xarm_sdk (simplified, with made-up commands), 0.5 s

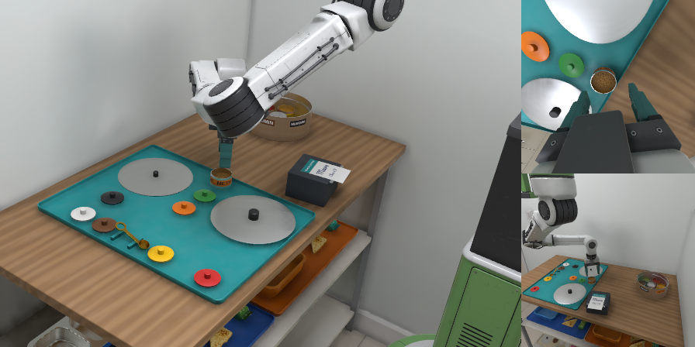R 636 43 90, 0 0 -100, 63 -78 0, 72. Base. Camera -204 1237 893, 45 -74 -50, -82 -56 10
arm.set_servo_cartesian([636.2, 43.4, 90.1, 179.8, 0.0, 38.9])
arm.set_gripper_position(651)
base.move(0.0, 0.0, 0.0)

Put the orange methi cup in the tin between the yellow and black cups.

arm.set_servo_cartesian([632.3, 53.2, 80.3, 180.0, 0.0, 38.9])
base.move(0.2, -0.2, 0.0)
